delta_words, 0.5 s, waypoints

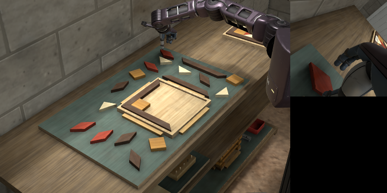R 87 1018 1785, 1 100 0, 50 0 87, 48, tips 13 9 105, 20 70 106, 5 70 105, -8 34 55, -17 33 50. Base. Camera 1924, -1 60 80, 100 1 0

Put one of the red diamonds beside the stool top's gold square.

R right 2 down 52 away 7 tipaway 0 open 1t500500500m500500500r500500499l500500500 B501501500
